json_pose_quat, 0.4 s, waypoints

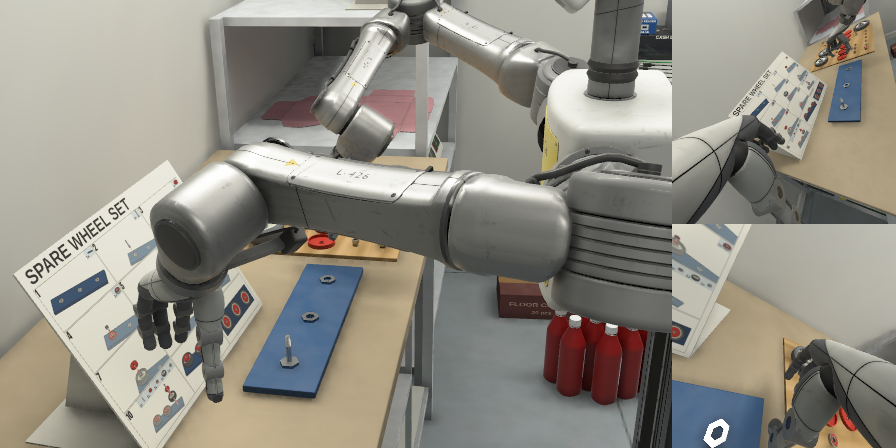R 531 -208 82, 2 0 -100, 94 -35 2, 40, tips 13 13 129, 16 90 131, 7 47 80, -11 43 71. L 501 443 231, 0 -1 -100, -71 70 -1, 104, tips 9 10 133, 25 -112 135, 6 -113 135, -11 -113 131. Base. Camera 190 1121 708, 20 -89 -41, -98 -20 -4
{"right": {"position": [0.531, -0.208, 0.082], "rotation": [0.005, 0.823, 0.568, 0.005], "gripper": 0.040, "thumb": [0.013, 0.013, 0.129], "index": [0.016, 0.090, 0.131], "middle": [0.007, 0.047, 0.080], "ring": [-0.011, 0.043, 0.071]}, "left": {"position": [0.501, 0.443, 0.231], "rotation": [0.001, -0.385, 0.923, -0.003], "gripper": 0.104, "thumb": [0.009, 0.010, 0.133], "index": [0.025, -0.112, 0.135], "middle": [0.006, -0.113, 0.135], "ring": [-0.011, -0.113, 0.131]}, "base": [0.000, 0.000, 0.000]}

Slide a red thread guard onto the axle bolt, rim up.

{"right": {"position": [0.543, -0.305, 0.068], "rotation": [0.002, 0.820, 0.572, 0.000], "thumb": [0.013, 0.012, 0.130], "index": [0.017, 0.090, 0.131]}, "left": {"rotation": [0.001, -0.385, 0.923, -0.002]}}
